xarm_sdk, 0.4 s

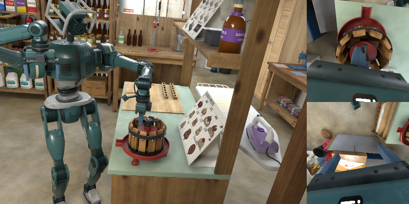R 373 -239 409, 0 0 -100, 26 97 0, 110. L 593 147 199, 1 -1 -100, -76 65 -1, 0. Base. Camera 1478 -464 798, -73 55 -41, 57 82 9
right.set_servo_cartesian([372.5, -238.7, 408.6, -179.8, -0.1, 165.0])
right.set_gripper_position(850)
left.set_servo_cartesian([593.4, 146.9, 198.5, -179.4, -0.1, -130.9])
left.set_gripper_position(0)
base.move(0.0, 0.0, 0.0)

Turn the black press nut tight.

right.set_servo_cartesian([372.3, -238.8, 408.6, -179.8, -0.1, 165.0])
left.set_servo_cartesian([582.7, 149.2, 198.5, -179.4, -0.2, -130.8])
base.move(-0.2, 0.1, 0.0)
